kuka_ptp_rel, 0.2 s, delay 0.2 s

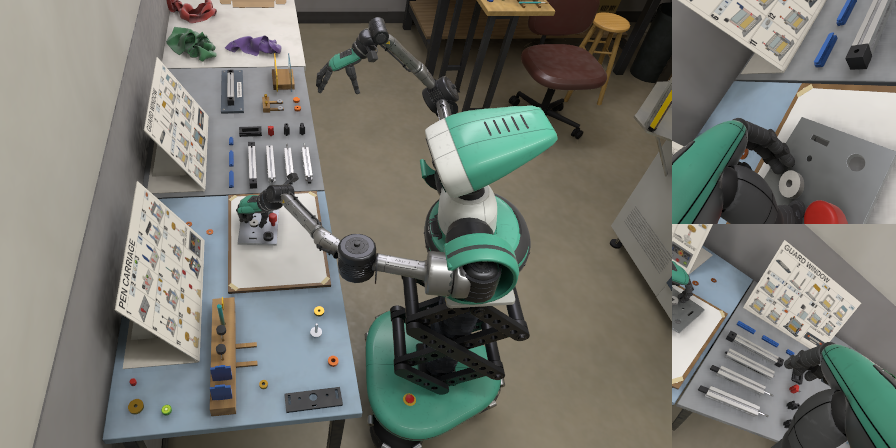R joints 112 93 -57 105 -86 97 -168, 404 -459 329, 0 1 -100, 100 0 0, 96, tips 15 -12 123, 21 106 124, 4 106 125, -13 107 122, -28 104 102. L joints 96 -6 -94 49 67 -51 36, 650 -155 27, 3 -2 -100, -88 47 -3, 35, tips 15 -21 124, 24 -71 125, 7 -71 125, -10 -41 60, -22 -40 54. Torso joints 197. Base. Camera 455 1008 1286, -4 -68 -73, -100 -1 6

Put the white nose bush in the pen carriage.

R: PTP_REL {A1 0.02, A2 0.01, A3 0.02, A4 0.05, A5 0.01, A6 0.03, A7 0.04}
L: PTP_REL {A1 1.07, A2 1.17, A3 0.81, A4 1.67, A5 0.34, A6 -1.24, A7 -0.06}
L: GRIP(37.5)
L: SET_thumb({thumb_x -0.1, thumb_y -2.2, thumb_z 0.9})
L: SET_little({little_x 0.4, little_y 0.2, little_z 1.3})
